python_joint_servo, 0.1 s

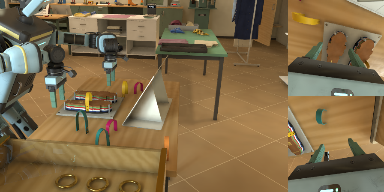R joints 130 74 -99 125 -84 91 -129, 400 -342 164, 0 1 -100, 0 -100 -1, 76. L joints 109 21 -80 88 83 -97 65, 535 76 126, -1 -1 -100, -2 -100 1, 84. Torso joints 405. Base. Camera 902 -1458 636, -11 93 -35, 99 12 2
right.servo_j([2.275, 1.285, -1.722, 2.180, -1.470, 1.591, -2.253])
right.gripper.move(0.076)
left.servo_j([1.909, 0.366, -1.396, 1.529, 1.453, -1.689, 1.126])
left.gripper.move(0.084)
torso.move(0.405)
base.move(0.000, 0.000, 0.000)

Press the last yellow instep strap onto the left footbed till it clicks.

right.servo_j([2.275, 1.285, -1.722, 2.180, -1.470, 1.592, -2.253])
left.servo_j([1.896, 0.499, -1.374, 1.561, 1.446, -1.690, 1.005])
